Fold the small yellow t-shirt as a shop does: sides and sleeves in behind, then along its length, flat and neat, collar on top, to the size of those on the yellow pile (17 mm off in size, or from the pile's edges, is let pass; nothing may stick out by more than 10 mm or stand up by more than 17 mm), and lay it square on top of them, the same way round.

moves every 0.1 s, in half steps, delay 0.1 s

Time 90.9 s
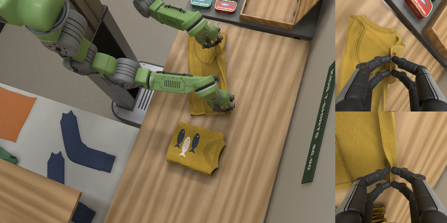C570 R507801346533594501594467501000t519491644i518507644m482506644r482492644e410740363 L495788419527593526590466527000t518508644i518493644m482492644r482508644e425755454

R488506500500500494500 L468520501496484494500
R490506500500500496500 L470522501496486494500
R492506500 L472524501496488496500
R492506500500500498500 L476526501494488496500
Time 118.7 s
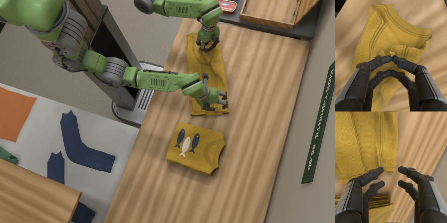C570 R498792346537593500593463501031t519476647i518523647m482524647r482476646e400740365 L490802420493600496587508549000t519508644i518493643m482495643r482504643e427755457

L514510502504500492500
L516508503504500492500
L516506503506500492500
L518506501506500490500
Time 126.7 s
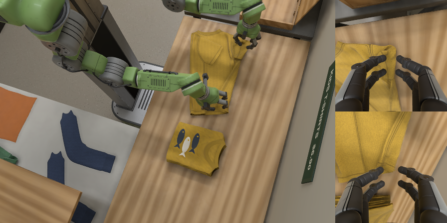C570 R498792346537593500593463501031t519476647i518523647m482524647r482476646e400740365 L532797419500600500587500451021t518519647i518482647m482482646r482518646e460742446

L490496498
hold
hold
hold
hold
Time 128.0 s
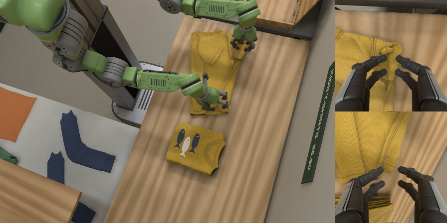C570 R498792346537593500593463501031t519476647i518523647m482524647r482476646e400740365 L530803418500600500595500469019t518518647i518482647m482482646r482518646e458744447

L496520500498494500500
L498518500
L498514502
L498510500
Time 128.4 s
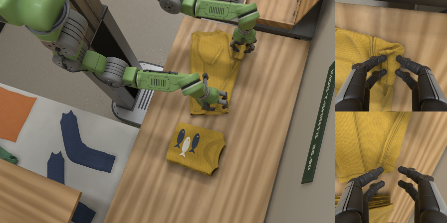C570 R498792346537593500593463501031t519476647i518523647m482524647r482476646e400740365 L529807418500600499596500471019t518518647i518482647m482482646r482518646e457745447

hold
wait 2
Lt500499500i500501500m500501500
Lt500492498i500510497m500510497r500490497
Lt500486494i500519492m500519492r500481492
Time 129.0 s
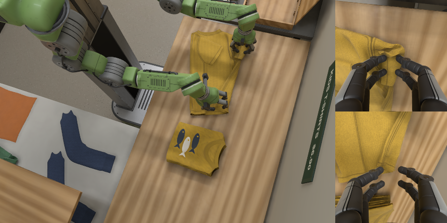C570 R498792346537593500593463501031t519476647i518523647m482524647r482476646e400740365 L529808418500600500596500471018t518517647i518483646m482483646r482517646e457745447

Lt500484493i500523490m500522490r500478490
Lt500487494i500519491m500519491r500482491
Lt500492497i500512495m500516493r500485493
L498496502t500486493i500518490m500523488r500477488
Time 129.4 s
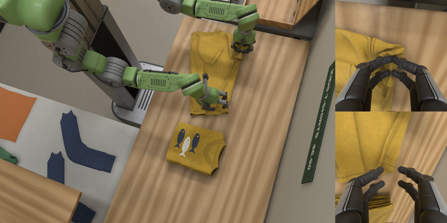C570 R498792346537593500593463501031t519476647i518523647m482524647r482476646e400740365 L529808418500600500596500471000t518507643i518496642m482492643r482508643e457745447

Lt500486493
Lt500480489i500526483m500531481r500469481
L498500500t500480488i500527482m500532479r500468480
Lt500478487i500530480m500534477r500466478
Lt500478486i500530479r500465477
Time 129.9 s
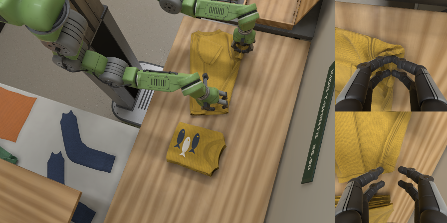C570 R498792346537593500593463501031t519476647i518523647m482524647r482476646e400740365 L529808418500600499596500471000t518506643i518497642m482492644r482508644e457745447

Lt500477486m500535476
Li500530479
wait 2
L498494500r500465476
L498490500500498500500
L496486500
L496484502502498500500
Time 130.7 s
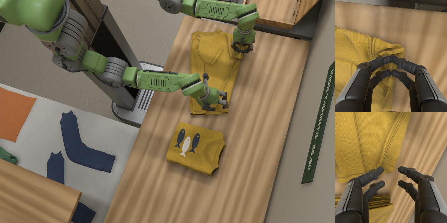C570 R498792346537593500593463501031t519476647i518523647m482524647r482476646e400740365 L529806418500600500596500472000t518506643i518497642m482492644r482508644e457745447

L494482500500496500500
L494478500500496500500
L494478502500496500500
L494478500500494498500
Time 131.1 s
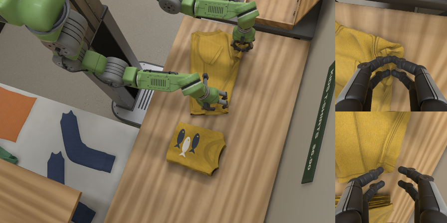C570 R498792346537593500593463501031t519476647i518523647m482524647r482476646e400740365 L529802418500600500597500474000t518506643i518497642m482492644r482508644e457744447

L492478500500494496500
L490480500498494496500
L490482502498494494500
L490486502500496494500t500502503i500496505m500495503r500506503
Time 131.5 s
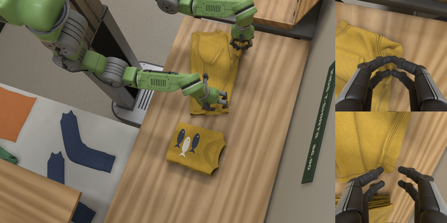C570 R498792346537593500593463501031t519476647i518523647m482524647r482476646e400740365 L527798418503600499598497479000t518506643i518497642m482492644r482508644e454746448

hold
L498498500t500500502i500498503
Lt500496500i500503501r500503501
Lt500495500i500505500
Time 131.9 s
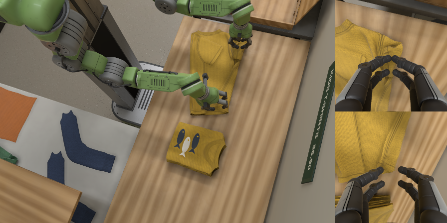C570 R498792346537593500593463501031t519476647i518523647m482524647r482476646e400740365 L527797418505600499598495480000t518508647i518493647m482488647r482513646e453746448

Lt500495500i500505500
Lt500498499i500502499m500501500
Lt500495497i500508496m500507498r500494498
Lt500494497
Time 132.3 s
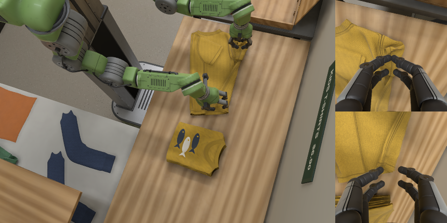C570 R498792346537593500593463501031t519476647i518523647m482524647r482476646e400740365 L527797418505600499598495480000t518506647i518494647m482491646r482510646e453746448

Lt500495498i500507497r500495499
L498498500500500498500t500499499i500502498m500499500r500500501
L500498498498502496500t500505499i500496499m500496501r500503501
L500500496498504494500t500508499i500492499m500493501r500505501
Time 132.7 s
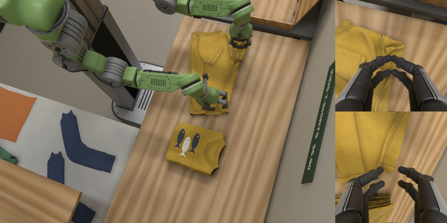C570 R498792346537593500593463501031t519476647i518523647m482524647r482476646e400740365 L527797418507600498597493479000t518509646i518492646m482491646r482510646e452746448

L500500496498504494500t500505500i500494500m500496501r500503501
L500500498498506492500t500506501i500493501m500494501r500506501
L500502498498506492500t500504500i500495500m500495500
L502504496498506492500t500505500i500494500m500494500r500506500
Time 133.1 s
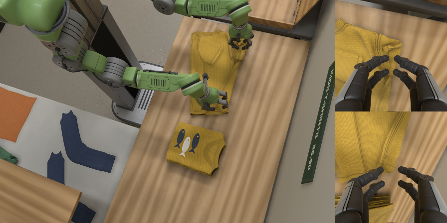C570 R498792346537593500593463501031t519476647i518523647m482524647r482476646e400740365 L527798417512599497596487475015t518516647i518485647m482485646r482516647e450748449

L502504496498506492500i500496500
L500506498498506494500t500505500i500495500m500495500r500505500
L500506498498504494500i500496500m500496500r500504500
L502504498498504492500t500505500i500495500m500494500r500505500
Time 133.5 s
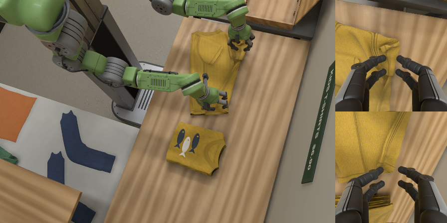C570 R498792346537593500593463501031t519476647i518523647m482524647r482476646e400740365 L528799416517598495594482472026t518521647i518479647m482479646r482521647e448749450

L500506500498506492500i500496500r500504500
L500510500498506494500t500504500i500496500m500496500r500504500
L500514500498506494500t500504500i500496500m500496500r500504500
L498520500498506492500
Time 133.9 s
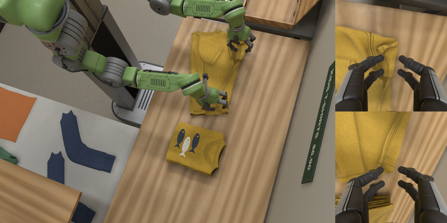C570 R498792346537593500593463501031t519476647i518523647m482524647r482476646e400740365 L529802416521597492592477468036t518526647i518475647m482474646r482526647e445750451

L498520500498506494500t500502500i500497500m500497500r500503500
L500516500498506496500
L506512500m500499500
L512506496
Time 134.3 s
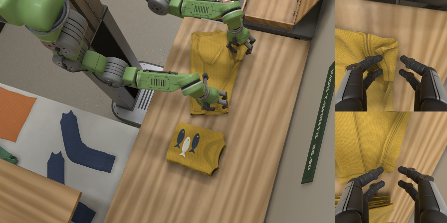C570 R498792346537593500593463501031t519476647i518523647m482524647r482476646e400740365 L529805416523597491590475465039t518527647i518472647m482472647r482528647e444751451

L516500491500500498500
L518500491
L518500491
L516500493
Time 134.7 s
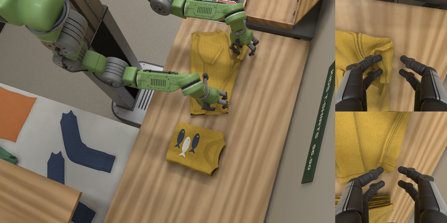C570 R498792346537593500593463501031t519476647i518523647m482524647r482476646e400740365 L534806414524597491590474465039t518527647i518472647m482472647r482528647e447750450

L516498493
L516498493
L518496491
L516498491
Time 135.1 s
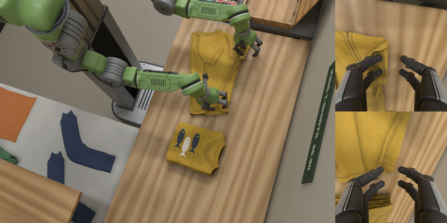C570 R498792346537593500593463501031t519476647i518523647m482524647r482476646e400740365 L538806412524597491590474465039t518527647i518472647m482472647r482528647e451748448

L516498491
L516500491
L516498493
L518498493
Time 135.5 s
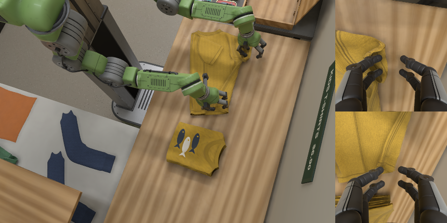C570 R498792346537593500593463501031t519476647i518523647m482524647r482476646e400740365 L542806410524597491590474465039t518527647i518472647m482472647r482528647e455746446

L518498493
L516498491
L514498492
L514498494
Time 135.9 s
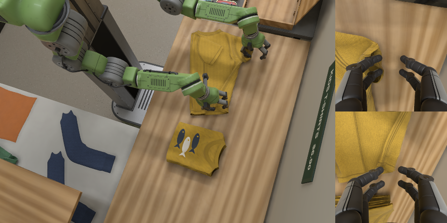C570 R498792346537593500593463501031t519476647i518523647m482524647r482476646e400740365 L545806409524597491590474465039t518527647i518472647m482472647r482528647e459744445

L512498496
L510498496
L506498498
hold
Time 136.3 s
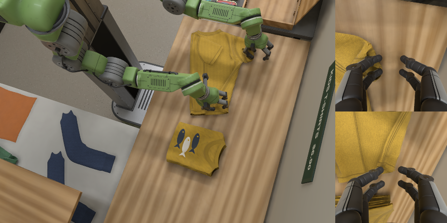C570 R498792346537593500593463501031t519476647i518523647m482524647r482476646e400740365 L548806408524597491590474465039t518527647i518472647m482472647r482528647e461742444

hold
hold
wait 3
L498492500
L498484500
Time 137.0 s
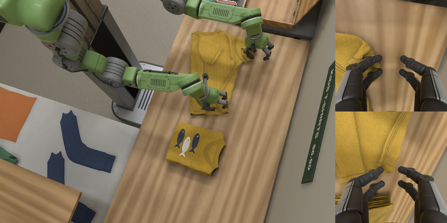C570 R498792346537593500593463501031t519476647i518523647m482524647r482476646e400740365 L548805408524597491590474465039t518527647i518472647m482472647r482528647e461742444

L498478500
L496474502m500501500
L496474502
L494476502500500502500i500501500r500499500
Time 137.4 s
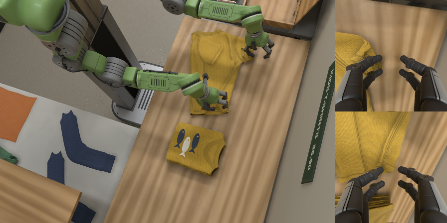C570 R498792346537593500593463501031t519476647i518523647m482524647r482476646e400740365 L547801408524597490590474465039t518527647i518472647m482473647r482528647e461742444

L492480506502502504500t500499500
L486482512504504508500
L483484519504504512500t500496499i500506499m500506499r500494499
L479486523504506514500t500499500i500502500m500502500r500498500
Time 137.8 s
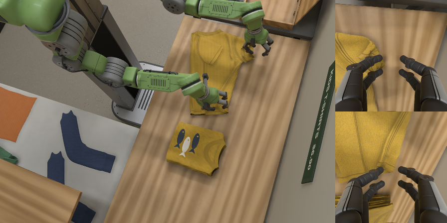C570 R498792346537593500593463501031t519476647i518523647m482524647r482476646e400740365 L544796411518598492590481462034t518525646i518475646m482475646r482525646e462741444

L477490527506506514500t500497499i500504499m500504499r500495499
L477492525506506514500t500501500i500499500m500499500r500501500
L481496521506504514500
L485498516504502510500t500501501m500498501
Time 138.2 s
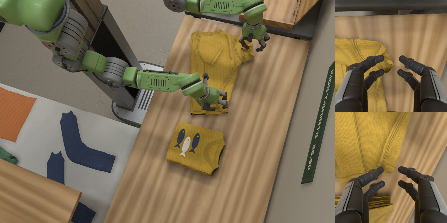C570 R498792346537593500593463501031t519476647i518523647m482524647r482476646e400740365 L540795415509600496590490458033t518525646i518476646m482476646r482524646e463740445

L490498508502502506500
hold
L498498500
hold
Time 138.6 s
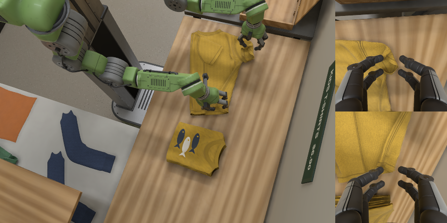C570 R498792346537593500593463501031t519476647i518523647m482524647r482476646e400740365 L539795416506600497590493457034t518525647i518475646m482474647r482525646e463740445

Lm500501500
L498498502502506498500
L496498504506514496500t500499500
L494500506508520494500
L492500506510526492500m500501500
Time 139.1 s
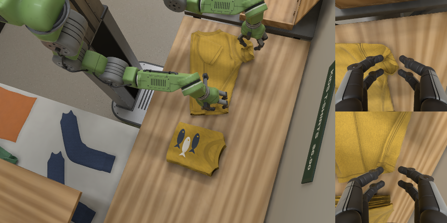C570 R498792346537593500593463501031t519476647i518523647m482524647r482476646e400740365 L539796417508600500586493449033t518525647i518475646m482475647r482525646e462740445

L492500506510530490500i500501501r500499501
L492500508512530490500t500499500
L492502508512530490500i500501500r500499500
L492504506512528490500t500499500i500502500m500501500r500498500
